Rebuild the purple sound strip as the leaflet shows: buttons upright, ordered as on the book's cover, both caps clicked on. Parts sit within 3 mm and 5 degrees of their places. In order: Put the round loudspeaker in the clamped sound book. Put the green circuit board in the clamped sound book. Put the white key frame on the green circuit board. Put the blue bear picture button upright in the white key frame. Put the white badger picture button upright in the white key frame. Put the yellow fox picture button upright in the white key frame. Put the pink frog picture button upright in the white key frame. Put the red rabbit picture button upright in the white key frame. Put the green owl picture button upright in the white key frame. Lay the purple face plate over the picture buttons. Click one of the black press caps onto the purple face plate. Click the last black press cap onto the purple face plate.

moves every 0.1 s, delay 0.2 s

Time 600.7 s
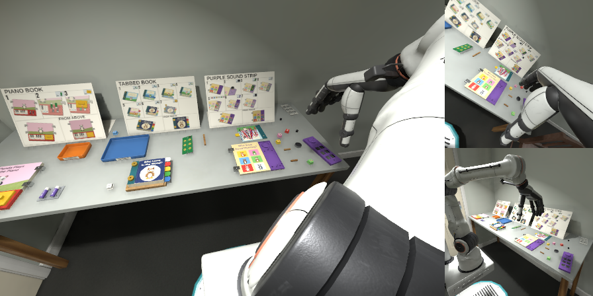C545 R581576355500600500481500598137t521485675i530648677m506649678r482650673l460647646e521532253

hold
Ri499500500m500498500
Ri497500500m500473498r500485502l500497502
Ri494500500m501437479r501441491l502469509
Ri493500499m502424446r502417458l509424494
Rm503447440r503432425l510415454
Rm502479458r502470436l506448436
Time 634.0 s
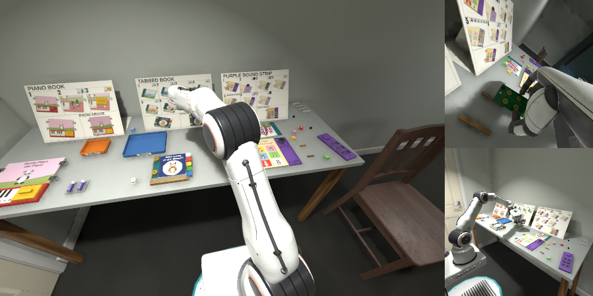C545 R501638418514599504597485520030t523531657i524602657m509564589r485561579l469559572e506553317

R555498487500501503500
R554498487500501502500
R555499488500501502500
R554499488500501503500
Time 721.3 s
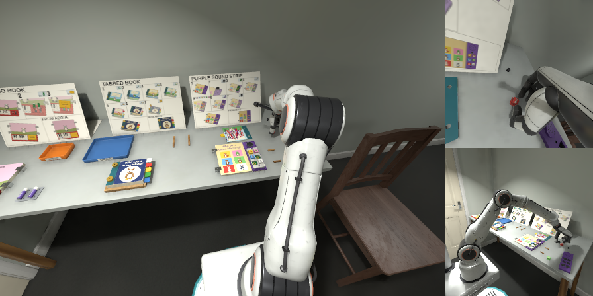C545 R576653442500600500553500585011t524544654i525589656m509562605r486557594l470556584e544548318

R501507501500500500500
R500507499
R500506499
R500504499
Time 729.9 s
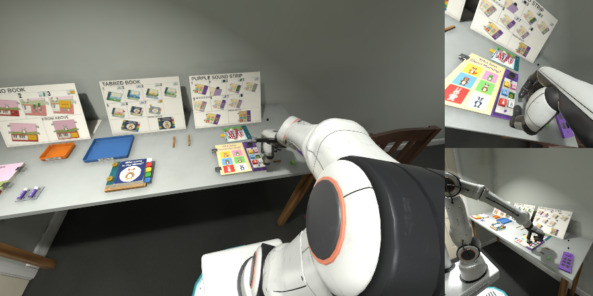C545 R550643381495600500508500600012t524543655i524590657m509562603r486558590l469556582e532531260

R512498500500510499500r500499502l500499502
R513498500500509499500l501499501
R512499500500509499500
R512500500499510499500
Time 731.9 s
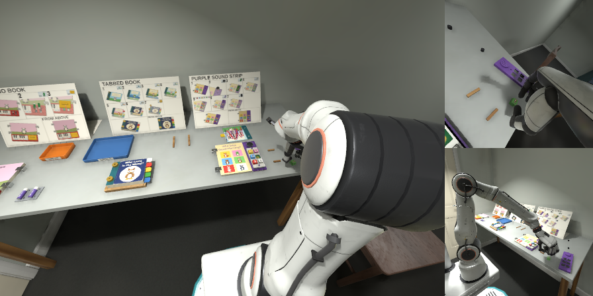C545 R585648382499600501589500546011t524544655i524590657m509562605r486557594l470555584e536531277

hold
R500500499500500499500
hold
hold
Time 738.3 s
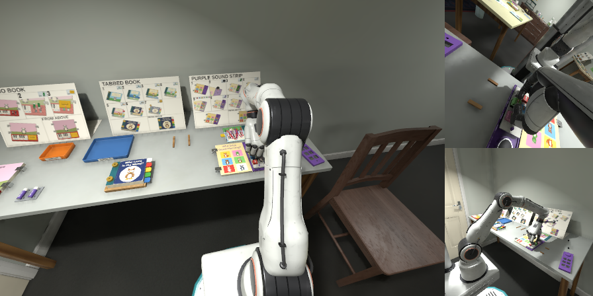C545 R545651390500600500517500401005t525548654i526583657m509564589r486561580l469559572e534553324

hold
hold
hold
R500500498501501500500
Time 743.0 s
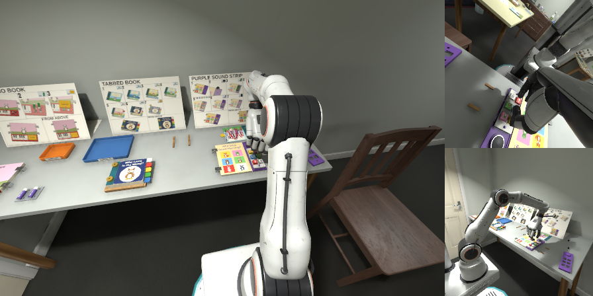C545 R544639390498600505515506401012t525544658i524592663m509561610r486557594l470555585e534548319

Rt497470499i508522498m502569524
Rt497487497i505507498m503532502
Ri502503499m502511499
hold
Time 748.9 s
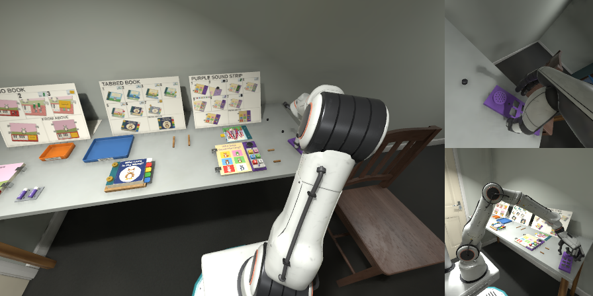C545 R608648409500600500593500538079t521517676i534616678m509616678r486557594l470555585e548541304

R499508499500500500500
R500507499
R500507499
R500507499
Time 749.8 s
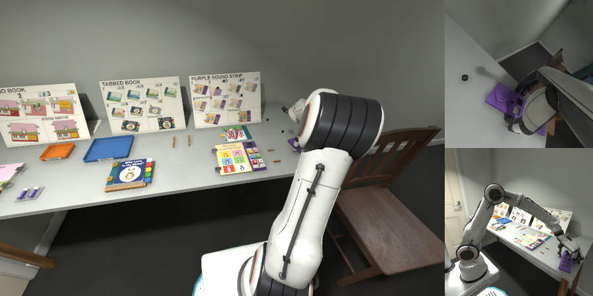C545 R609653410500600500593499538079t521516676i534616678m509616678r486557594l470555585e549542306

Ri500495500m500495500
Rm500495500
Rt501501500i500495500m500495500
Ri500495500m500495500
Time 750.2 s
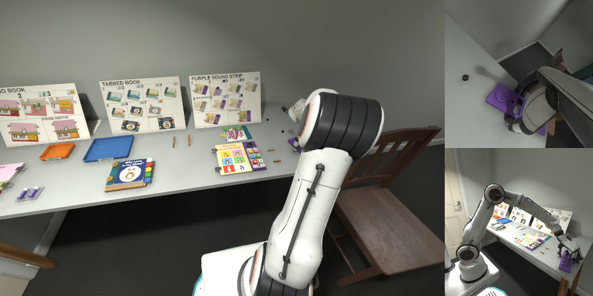C545 R609653410500600500593499538073t520517676i534612678m509610678r486557594l470555585e549542306

Ri500495500m500495500
Ri499494500m500495500
Rm500501500
Ri499494500
R499505498i500494500
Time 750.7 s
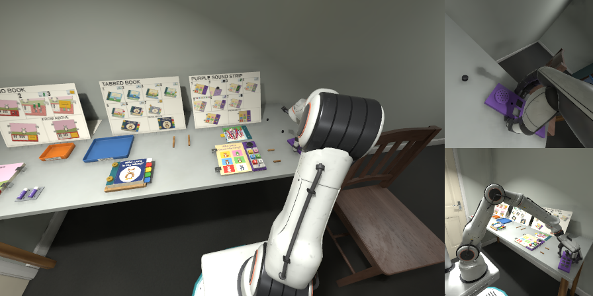C545 R609653410501600501593499538069t521516676i534609678m509604678r486557594l470555585e548542306

hold
Ri500493499
Ri500493499
Rt501503500i500498499
Rt501507500i499498500m500498500r500500499l500500499
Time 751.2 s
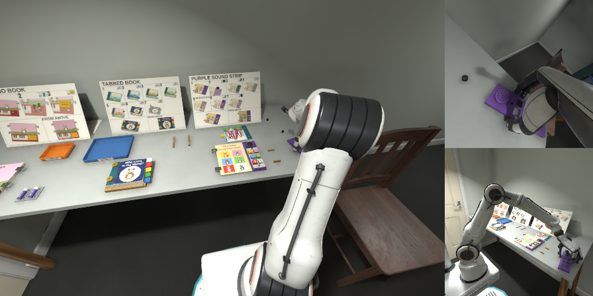C545 R609653410501600501593499538068t521516676i534604678m509606678r486557594l470555585e548542306

Rt501512499i499495499m500496499r500500496l500500496
Rt501515499i499493499m500494498l501500496
Rm500495499r500500496l501501496
Rt501515499i499492499m500495499r500500496l501501496
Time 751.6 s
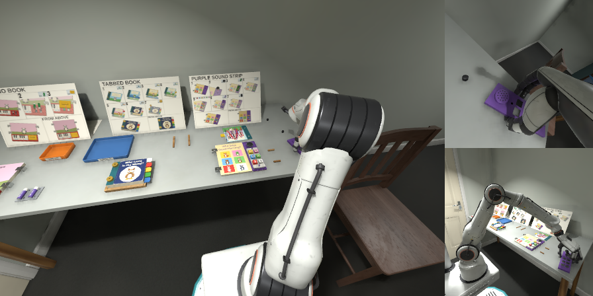C545 R609653410500600501593499538066t521517676i534605678m509605678r486557592l470555583e549542306

Rr500500496
Rr500501496l500501497
Rr500501496l500501497
hold
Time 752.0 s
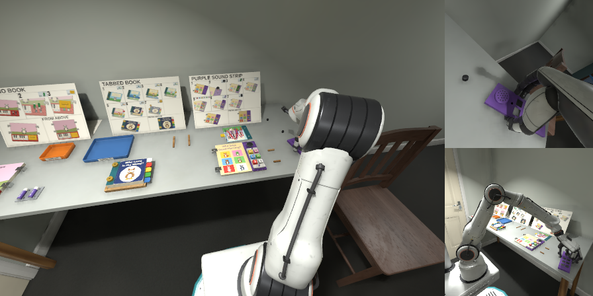C545 R609653410500600501593499538065t521518676i534604678m509604677r486557586l470556578e549542306

R500502498t502518499i499490499m499493499r499501496l500501497
R500499498
R500495499t501518498m500492498r499501497l500501498
R499492499r500502498l500501499
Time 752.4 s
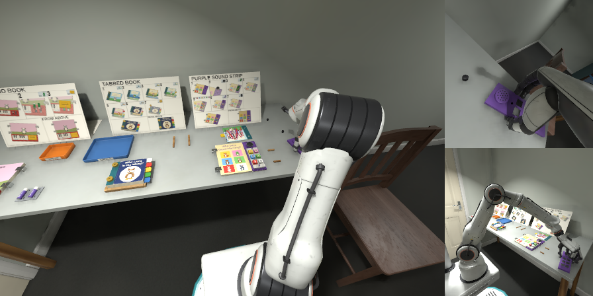C545 R609653410500600501593499538064t521519676i534604678m509604678r486558582l469558574e548542306

R499489500l500501499
R500487499
R496482499
R490474498500501500500
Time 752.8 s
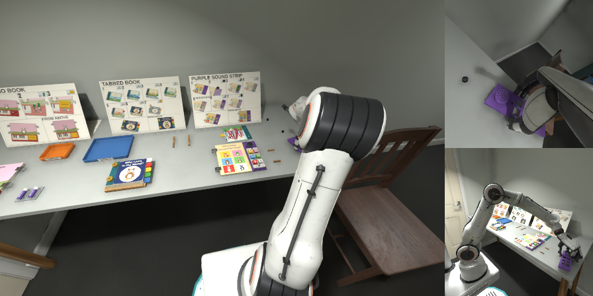C545 R609651409501600500593499538064t521519677i534604678m509604678r486560580l469559573e548541305

R478471496500503500500
R465474495500504500500
R454481494499504500500
R450489493499504500500
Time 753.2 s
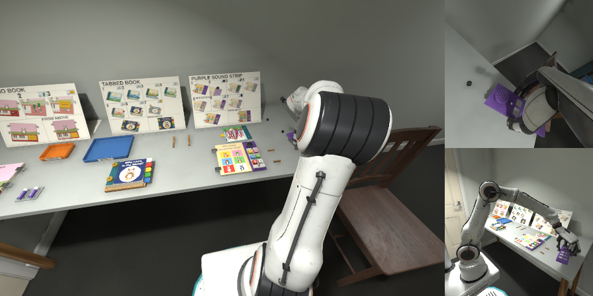C545 R602640409501600501594499535064t521519677i534604678m509604678r486560580l469560572e545539301

R448495493499504501500
R448498492499504501500
R448499493499505501500
R448501493499505501500
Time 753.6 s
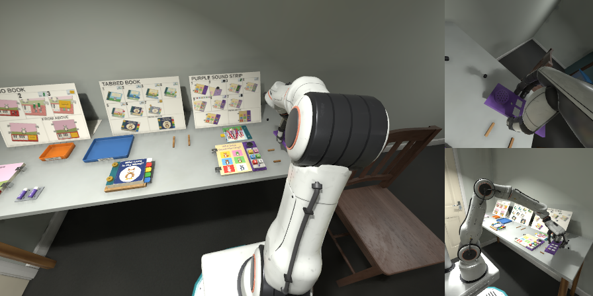C545 R581635406501600501596498529064t521519677i534604678m509604678r486560580l469560572e538536295

R448502493499504501500
R447504492499504501500
R451508493499504501500
R455514494499503502500
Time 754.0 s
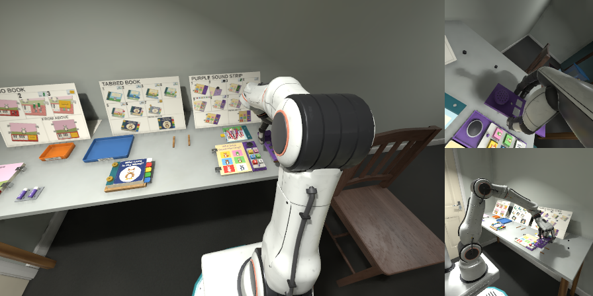C545 R562635403502600501597498523064t521519677i534604678m509604678r486560580l469560572e533535294

R465518495499502502500
R480520496
R491516498499501501500
hold
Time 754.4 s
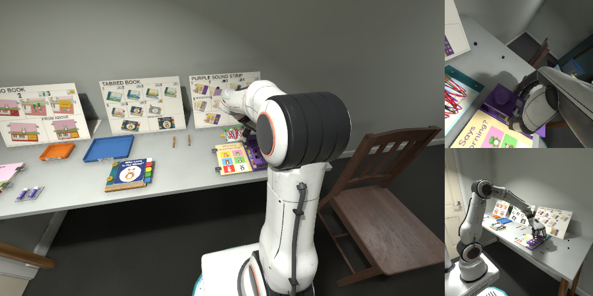C545 R542642401502600500598498518064t521519677i534604678m509604678r486560580l469560572e528536297

hold
hold
hold
hold
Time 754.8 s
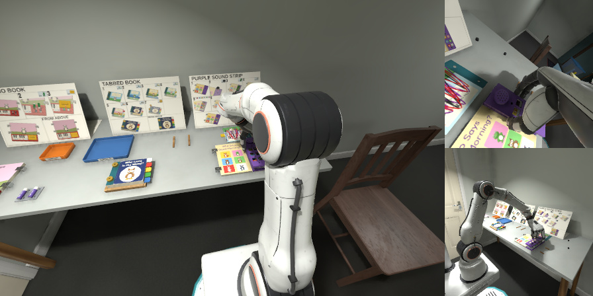C545 R540645401501600499599499517064t521519677i534604678m509604678r486560580l469560572e527537299

hold
R501500499
hold
R501499499
hold
R501499500
R503501500501500501500
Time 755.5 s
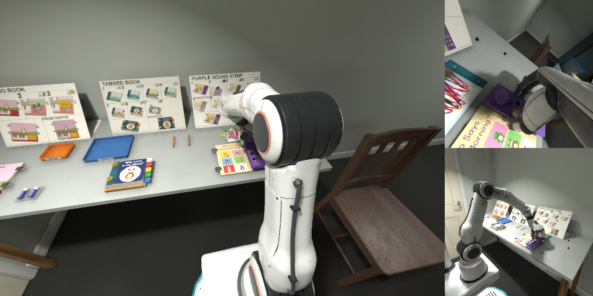C545 R541645401501600499599499517064t521519677i534604678m509604678r486560580l469560572e527537299

R505503501501500502500
R504505500501500502500
R501506499
R500504499
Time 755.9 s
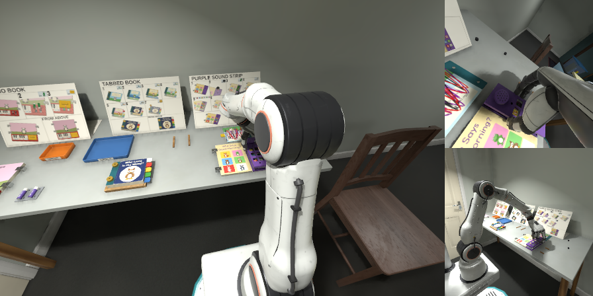C545 R542646401499600500599501517064t521519677i534604678m509604678r486560580l469560572e528537299

hold
hold
hold
R500499499500501500500
hold
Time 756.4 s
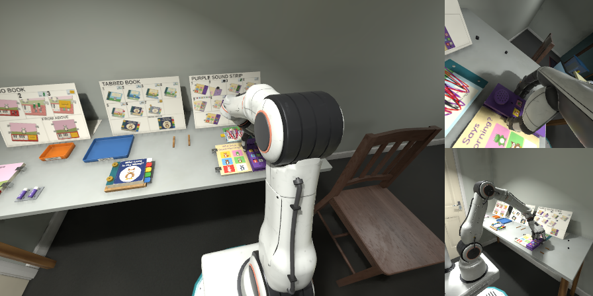C545 R542648401499600501598501517064t521519677i534604678m509604678r486560580l469560572e528537299

R500502499
R500504499
R501505499
R501504499
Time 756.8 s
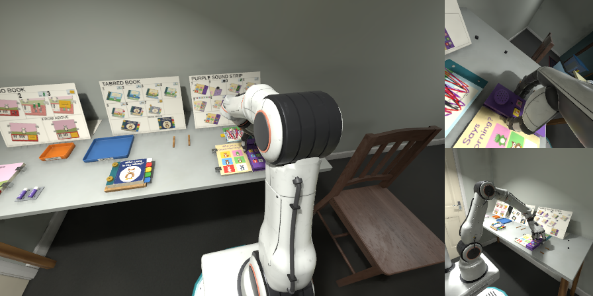C545 R542648401499600501599501516064t521519677i534604678m509604678r486560580l469560572e528538300

R501503499
hold
hold
Rt501514499i500493499m499495499r500501500
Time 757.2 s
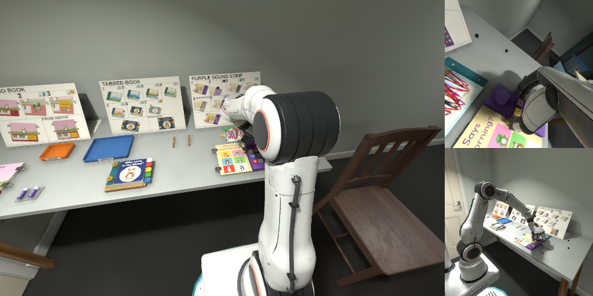C545 R542650401499600501599501516064t521519677i534604678m509604678r486560580l469560572e527538300

Rt500505500i500498500m500498500
Rt500499500i500501500m500501500r500499500
Rt500499500r500499500
Rt500499500i500502500m500502500
Rt500498500i500502500m500502500
Rt500495500i500507500m500507500r500500502l500499502
R500499499t501497500i500509500m500508500r500499503
Rt501500500i500506500r500498508l501497507
Rt501503500l501499504
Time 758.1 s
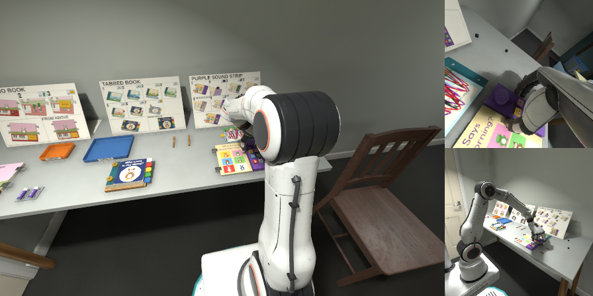C545 R542650401499600501599501516075t520514677i534610679m509610678r486559581l468559573e527538300

Rt500505500l501498507
Rr500500503l501499506
Rt500503500r500500503l501498504
Rr500500503l500500502
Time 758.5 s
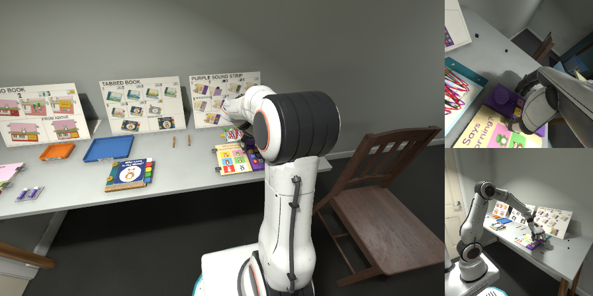C545 R542650401499600501599501516077t521516677i534614679m509614678r486558588l469557579e527538300

Rt500502500r499500503l500500501
R500498499r499500503
R501490499t500502500
R501480499r500500501
R501472500
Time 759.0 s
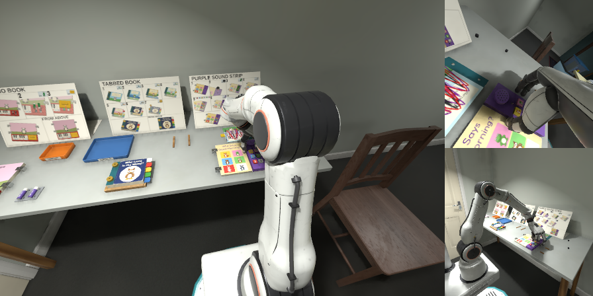C545 R542650401499600500599501516075t521518677i534614679m509614678r486557593l469555584e527538300

R500472499
R500483499
R500493500t500499500
hold
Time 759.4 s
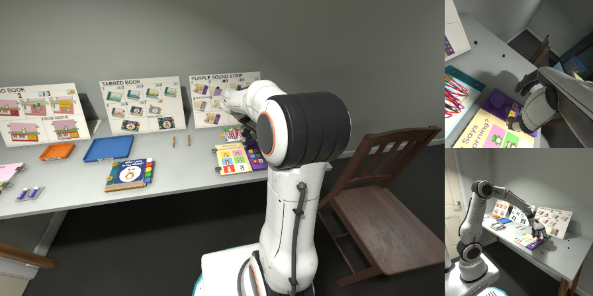C545 R542640401499600501599501516074t521519677i534614679m509614678r486557594l469555584e528536296

hold
hold
Rt500496501i498505501m499493498
Rt500486502i495517502m498474484
Rt500477501i493522501m498456459
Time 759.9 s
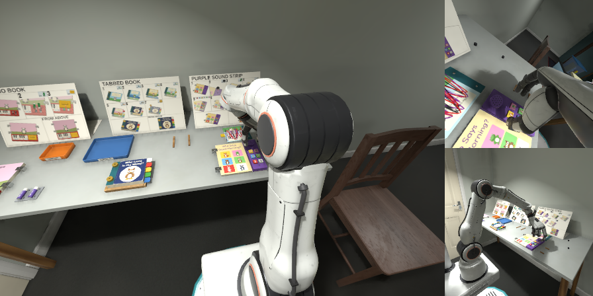C545 R542639401499600501599501516075t521519677i534614679m509614678r486557594l469555584e528536296

Rt501476499i492525497m500458441
Rt500481497i492517496m501480452
Ri497509497m501494472
Ri498503499m501499489
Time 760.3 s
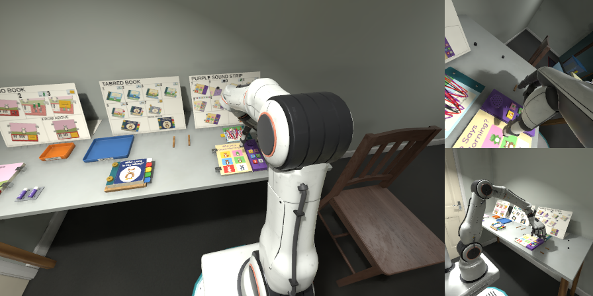C545 R542639401499600501599501516088t521495678i527639679m507568635r486557594l469555584e528536296

Rt500498499i499502499
hold
R501498501500499500500t500506501i499498500
R507493511502496500500t500512502i500493502
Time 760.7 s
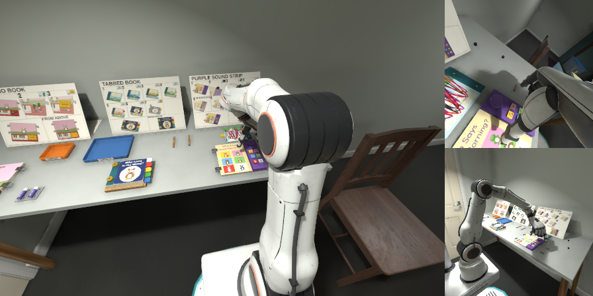C545 R542639401499600501599501516099t521485675i523647677m508562607r486557594l469555584e528536296

R512489522505493500500t500516501i500488502
R515490526509491499500t500513500i500485501
R515494525513490497500t500510500i500488500
R513497521516490496500t500511500i500490500
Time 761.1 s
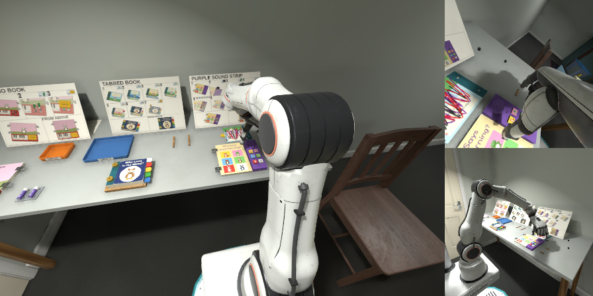C545 R544636406499600503598501522083t522497677i522640678m509562606r486557594l469555584e529536296

R511498517517491496500t500514500i500488500
R508498514516493496500t500512500i500489500
R507499511515495496500t500509497i500489499
R506500509513495496500t500508492i500488490
